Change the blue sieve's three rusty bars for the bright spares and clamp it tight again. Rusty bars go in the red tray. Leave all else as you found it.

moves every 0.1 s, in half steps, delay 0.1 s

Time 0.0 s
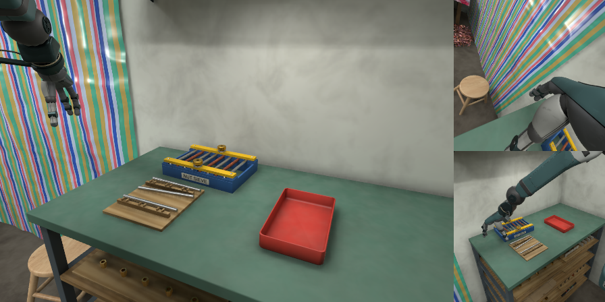C521 R395544425499600500487500599096t515488623i521606624m504606625e414445323

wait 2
R500502500e500496503
Re498490507
Re499484511
Re498482513
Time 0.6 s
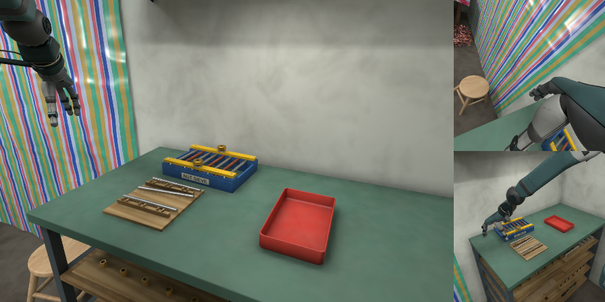C521 R395544425499600500487500599096t515488623i521606624m504606625e413444323

Re498478515
Re498476518
Re498476518
Re498476518
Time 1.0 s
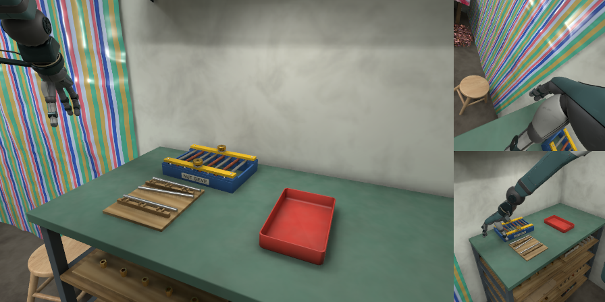C521 R395544425499600500487500599096t515488623i521606624m504606625e413440326

Re496476520
Re498474521
Re498478518
Re498480515
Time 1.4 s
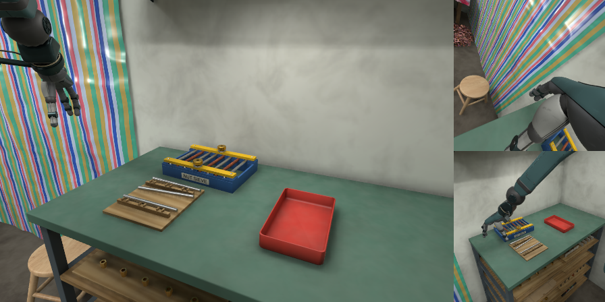C521 R395544425499600500487500599096t515488623i521606624m504606625e412435330

Re498484513
R500498500e499486511
R500498500e500490508
hold
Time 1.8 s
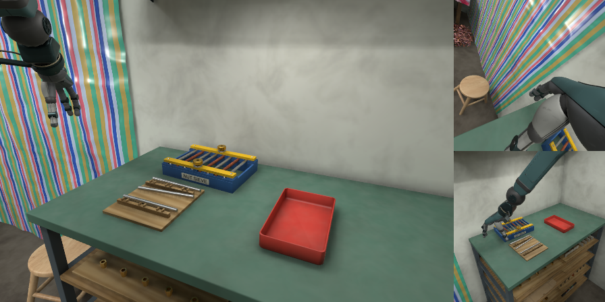C521 R395544425499600500487500599096t515488623i521606624m504606625e412431334

hold
hold
hold
hold
B497500508
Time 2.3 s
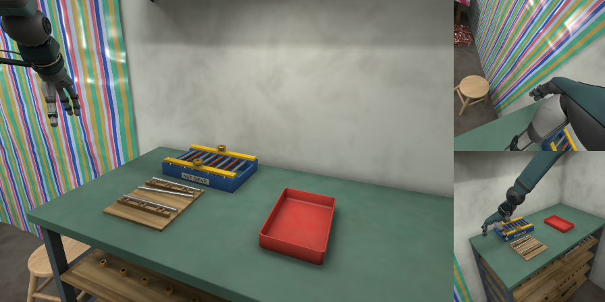C521 R395544425499600500487500599096t515488623i521606624m504606625e412430334

B492500525
B487499543
R496496495 B484499551
R497498497 B485499547
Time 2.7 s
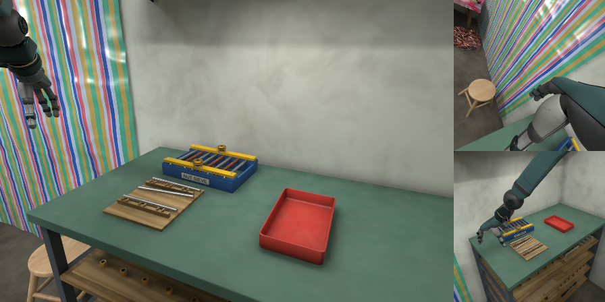C521 R380544420499600500479500598096t515488623i521606624m504606625e406430331

B489500533
R504500502 B497500516
B510500511
R502502503 B527500521
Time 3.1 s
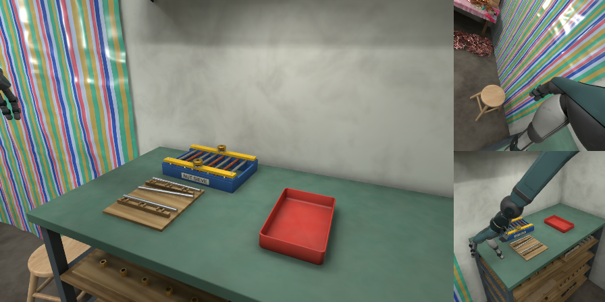C521 R365544413500600500471500596096t515488623i521606624m504606625e397430326

B543501537
R499504506 B553502547
B557503550
B555502547
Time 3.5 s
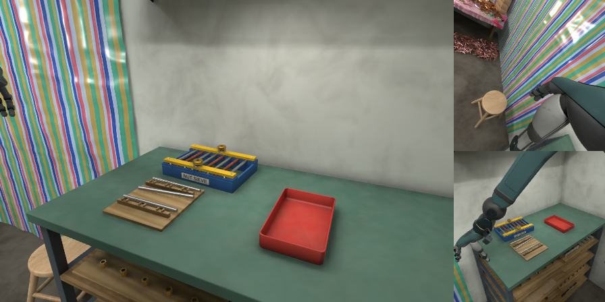C521 R353544425499600500461500592096t515488623i521606624m504606625e394430339

R499498498 B547502539
B533501528
B517500515
R502496495
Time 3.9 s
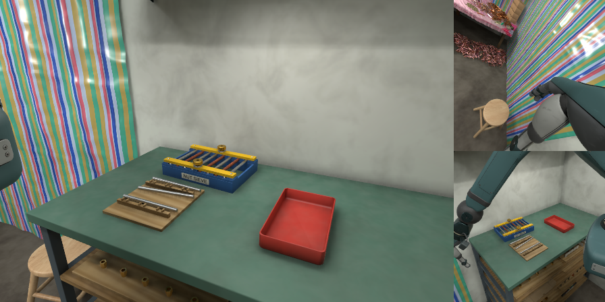C521 R340544435499600499452500587096t515488623i521606624m504606625e389430355

hold
hold
hold
hold
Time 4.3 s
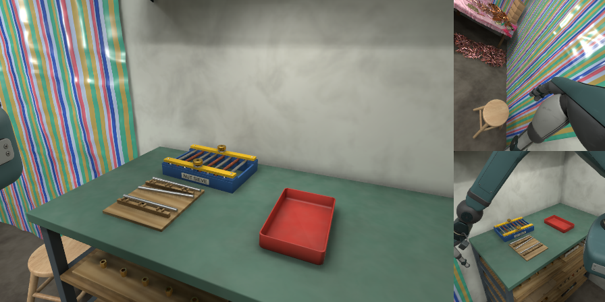C521 R340544435499600500452500587096t515488623i521606624m504606625e389430356

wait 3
Ri501500500m501500500
Ri502500500
Rm502500500
Ri502500500
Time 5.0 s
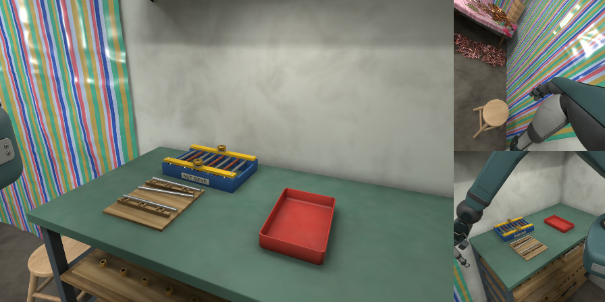C521 R340544435499600500452500588096t515488623i523605624m505606625e389430356

hold
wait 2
R540506499500512504500t500503501i500496501m500496500
R582512501499524509500t500511501i500485501m500488500
R607516500498532511500t500511501m500488500
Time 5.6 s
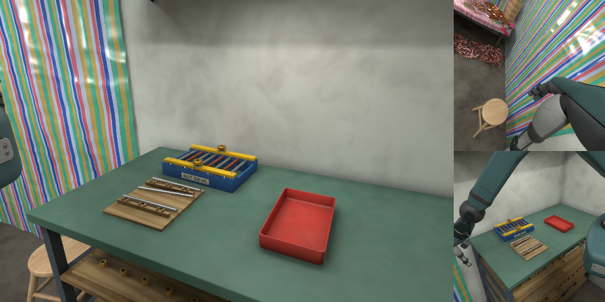C521 R345545435498600500456499590096t515489624i524603625m506604625e390430356

R611518500498534511500t500513500i500489500m500488500
R612518502500536511500t500511500i500490500m500488500
R612518502500536511500t500512500i500489500m500488500
R612518502500536511500t500513500i500489500m500488500
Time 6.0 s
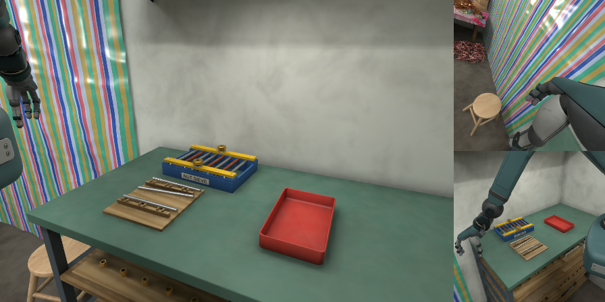C521 R367548435489599501480497598066t515505624i524586626m506588625e399427357

R610518501500534511500t500505500i500499500m500498500
R610516501502534510500t501521497i499492499m500491498
R610516501502534510500t500503500i500497500m500496500
R609516499502536512500t500501500i500498500m500498500
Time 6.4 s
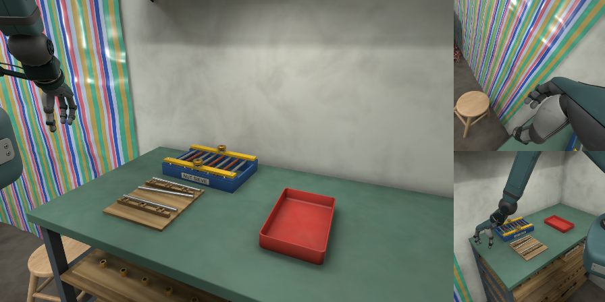C521 R388552435481598505505496600041t516521624i523577625m506578625e408426359

R609518499502536512500i500501500m500500501
R607518500502536510500
R607518500502534510500
R607518500504534509500
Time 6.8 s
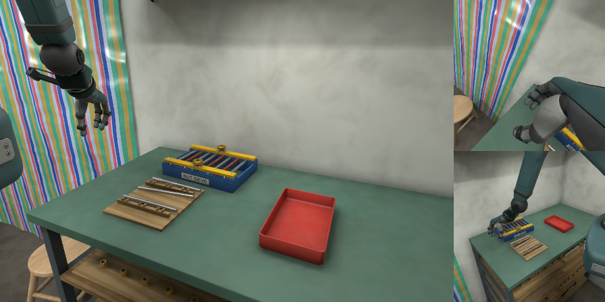C521 R409555435475596512530496595044t515517624i523576625m506577625e417427361

R608516497504534511500
R608516497506536510500
R608518497506536510500
R609518499506536510500
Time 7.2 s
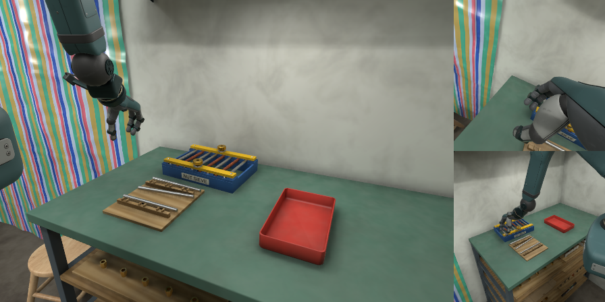C521 R430559435471593522553496585044t515517624i523576625m506577625e427430364

R609518499506534510500
R610518496506534510500
R612518496506534510500
R613518497508534510500
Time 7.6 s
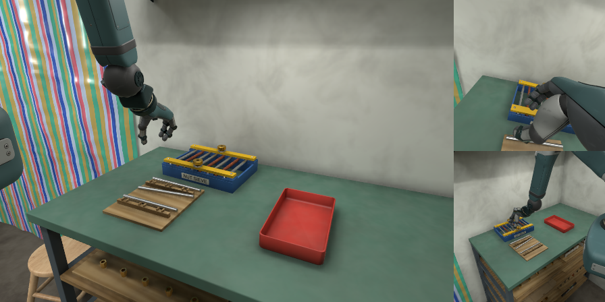C521 R452562435471590533572498569044t515517624i523576625m506577625e438434365

R612518496508534510500
R612518496508534510500
R606522496510532509500
R578536496507522506500
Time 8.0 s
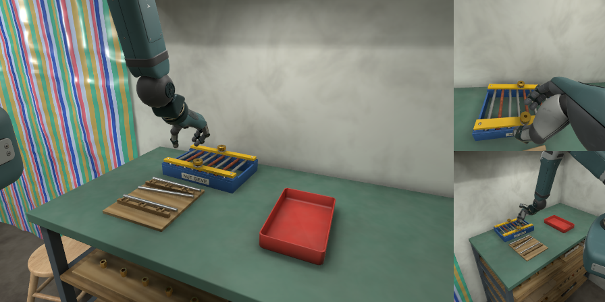C521 R476566436474585546588501547044t515517624i523576625m506577625e452442366

R544548496503512503500
R518536497
hold
hold
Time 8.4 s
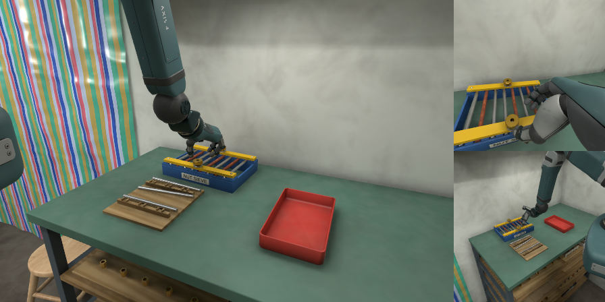C521 R482573436475584549590502543044t515517624i523576625m506577625e456448368

hold
E498501
E481507
E451519
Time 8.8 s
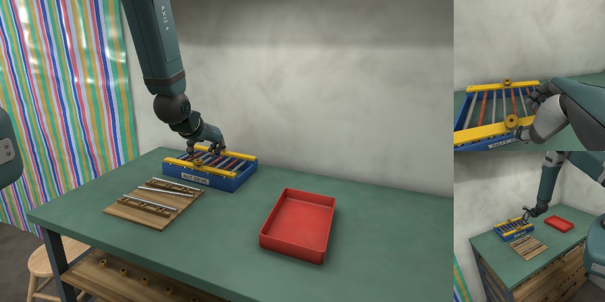C521 R482573435475584549590502543044t515517624i523576625m506577625e456448368

E420531
E400538
E403537
E427528
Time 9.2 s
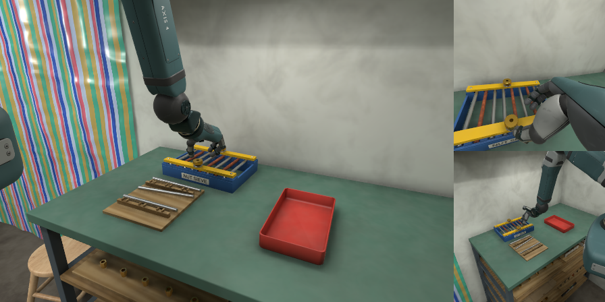C521 R482573435475584549590502543044t515517624i523576625m506577625e456448368

hold
hold
hold
hold
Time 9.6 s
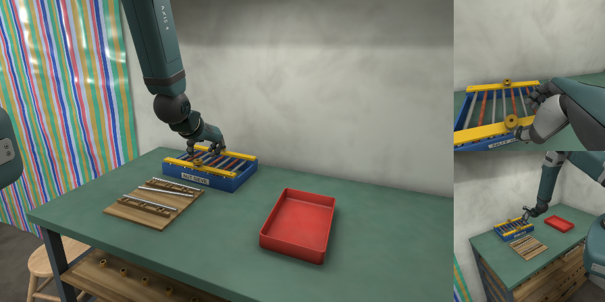C521 R482573435475584549590502543044t515517624i523576625m506577625e456448368

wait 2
R499502502
R494510511500498500500
R489520520500496500500
R485526524500494500500
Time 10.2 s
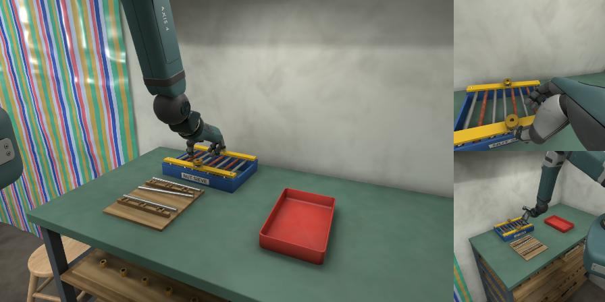C521 R481574437475584549590502543044t515517624i523576625m506577625e455450369

R485528524t500501500
R490530518500496500500t500509499i500496500m500496499
R495530512t500505500m500495500
R496520505t500504500i500495500m500495500
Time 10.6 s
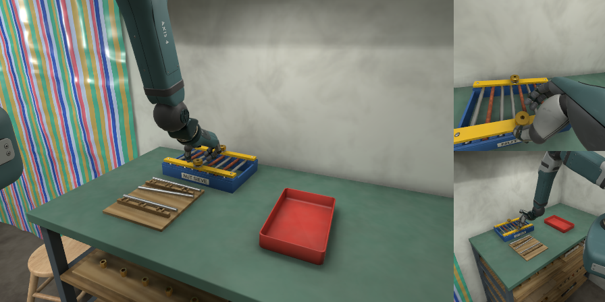C521 R479579441474584548589502546042t515519624i523576625m506576625e455454372

Rt500502500i500496500m500496500
Rt500503500i500496500m500495500
Ri500496500m500495500
Rt500503500i500496500m500496500
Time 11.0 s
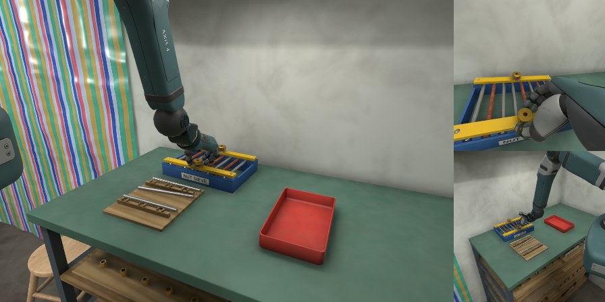C521 R478582441473584548589502546031t515524624i523570625m506570625e455457373

Rt500503500i500496500m500495500
Rt500499500i500496500m500498500
Ri500495500m501500500
Rt501512497i500495498m500494497
Rt502526492i499489496m500488495
Rt503536486i498484494m499483493
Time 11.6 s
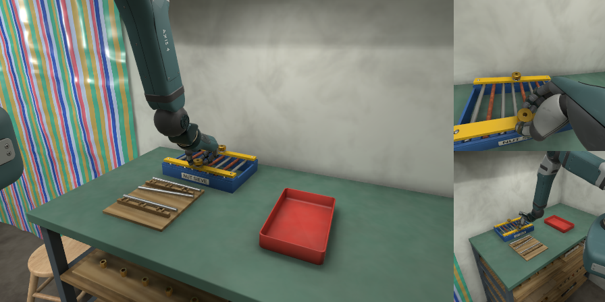C521 R479582441473584548589502546024t516526624i524565625m507566625e455457373

R500498500497496497500t502527490i498487496m499486494
R499496504479478485500t502523493i498489497m499488495
R500494510460454473500t502526491i498487496m499486494
R498494512455440463500t502529489i497485495m499484493
